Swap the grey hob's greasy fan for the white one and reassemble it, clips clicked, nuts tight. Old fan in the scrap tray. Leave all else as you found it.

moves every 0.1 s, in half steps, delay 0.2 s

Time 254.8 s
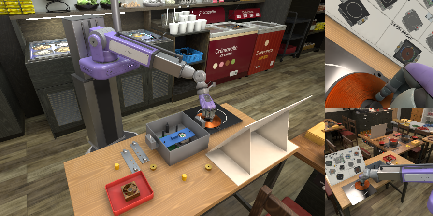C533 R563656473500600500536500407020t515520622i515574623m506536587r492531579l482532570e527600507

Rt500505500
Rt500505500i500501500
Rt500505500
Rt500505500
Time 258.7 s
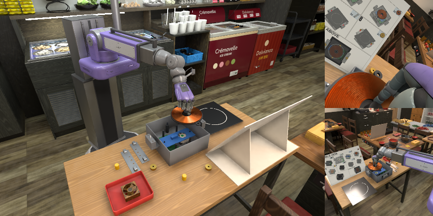C533 R526625439501600500536500407005t516529622i516565623m507533570r492529564l483531556e493574481

R481558485
R496536500
hold
hold
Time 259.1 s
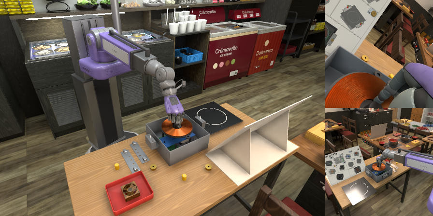C533 R516637431500600500536500407005t516529622i516564623m507533570r492529564l483531556e486583474

hold
hold
hold
R498500499501502503500
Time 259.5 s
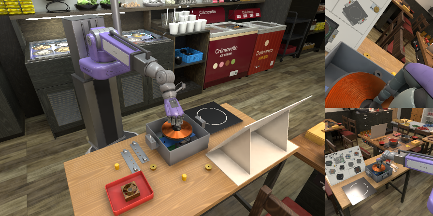C533 R516639431500600500536500407005t516529622i516564623m507533570r492529564l483531556e486585474

R498506499
R498510499501502503500
R499510502
R499508502
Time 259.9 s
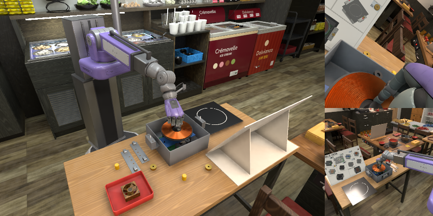C533 R516640431499600500535501406005t516529622i516564623m507533570r492529564l483531556e486585474

R497508501
R497508501
R497508501
R497508501
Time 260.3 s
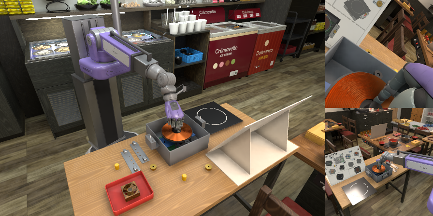C533 R516642431498600500534501406005t516529622i516564623m507533570r492529564l483531556e487587474

R498508499
R498508499
R499508502t504526490i503477493r499500498
R499504502
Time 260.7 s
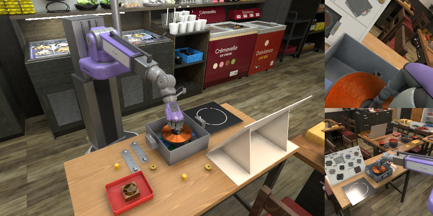C533 R516645431498600500534501406005t516529622i516564623m507533570r492529564l483531556e487590474

hold
R498496499
hold
hold
hold
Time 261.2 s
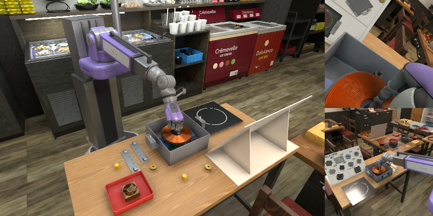C533 R516645431498600500534501406005t516529622i517565623m507533570r492529564l483531556e487590474

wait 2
R499500502t502516495i501485497r500500499
Rt500503499i500498499r500500499
Rt500499500i500501500r499500500l499500500
Rr499500500l499500500
Rt500499500i500501500r500500499l501500500
Rr501500500l501500500
Rt500496500i500504500m500500501l501500501
Rt500492500i500508500m500500506r500500503l500501504
Rt499490500i499508500m500501505r499502509l500500506
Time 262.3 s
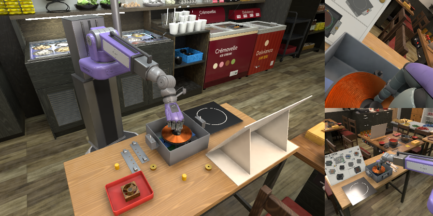C533 R516645431498600500534501406008t516527622i516568623m507533570r492529564l483531556e487590474

Rt499492499i499504499m499502510l500500508
Rt499495499m499503509r500501505l500500510
Rt500499500m499501505r500501506l499501509
R498490499t500502500m500501503r500501503
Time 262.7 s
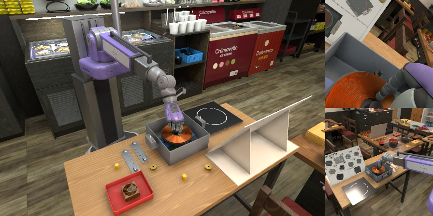C533 R516645431498600500534501406022t515517622i516575623m507534579r491530573l483531563e487590474

R498472499t500503500m500501503r500501503l500501502
R499456488t500503500l500501501
R501446462500496500500m500501503
R505452430500492500500l500500501
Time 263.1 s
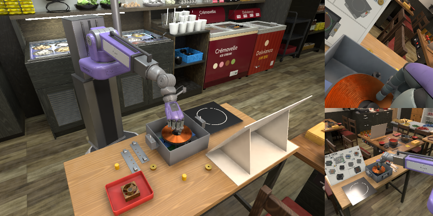C533 R516642431498600500534501406022t515519622i515575622m506536584r492531578l482532569e487588474

R506470402501490498500m500500502
R507490387501488498500
R509498378499488497500
R509504378498488499500
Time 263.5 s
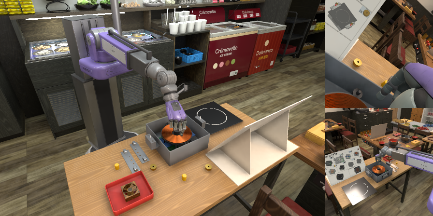C533 R518635417499600501539501408021t515520622i515575622m506536586r492531578l482532570e488582463

R507516382498488499500
R507534391498490499500
R506558402497490496500
R505572417499492497500
